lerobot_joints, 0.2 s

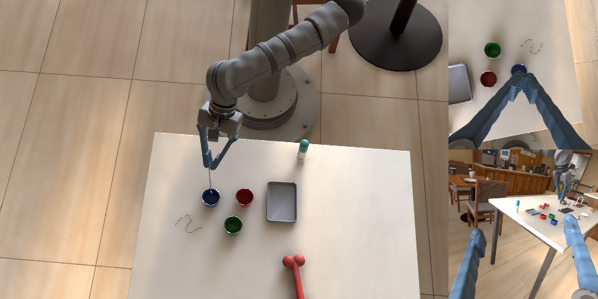R joints -19 29 36 133 -89 90 -100, 346 -240 1067, 39 92 -7, 87 -34 36, 124. L joints 98 18 -104 54 -116 77 21, 795 175 1017, 44 3 -90, 7 -100 0, 0. Camera 1309 479 2277, -40 -21 -89, -45 89 -1
{"right_j1.pos": -18.7, "right_j2.pos": 28.8, "right_j3.pos": 35.5, "right_j4.pos": 133.5, "right_j5.pos": -89.1, "right_j6.pos": 90.2, "right_j7.pos": -100.2, "right_grip.pos": 100, "left_j1.pos": 98.5, "left_j2.pos": 18.4, "left_j3.pos": -104.4, "left_j4.pos": 54.0, "left_j5.pos": -115.7, "left_j6.pos": 77.3, "left_j7.pos": 20.9, "left_grip.pos": 0}

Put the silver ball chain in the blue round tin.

{"right_j1.pos": -18.7, "right_j2.pos": 28.9, "right_j3.pos": 35.5, "right_j4.pos": 133.4, "right_j5.pos": -89.1, "right_j6.pos": 90.2, "right_j7.pos": -100.3, "right_grip.pos": 100, "left_j1.pos": 97.8, "left_j2.pos": 17.6, "left_j3.pos": -104.0, "left_j4.pos": 50.8, "left_j5.pos": -114.7, "left_j6.pos": 76.9, "left_j7.pos": 18.0, "left_grip.pos": 0}
